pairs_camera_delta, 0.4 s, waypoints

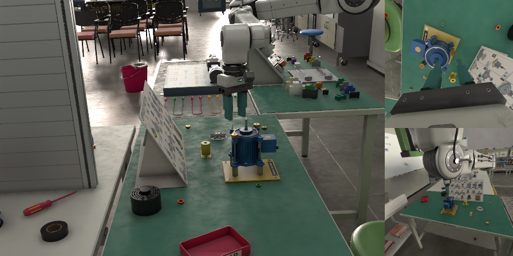R 127 -42 1294, 5 93 36, -85 22 -47, 38. Base. Camera 1369, -5 -93 -36

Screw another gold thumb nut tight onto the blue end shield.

position x=+25 y=-24 z=+92 rotation rx=-1.4 ry=-29.0 rz=-11.0 | base forward=+0 left=+0 turn_left=+0.0
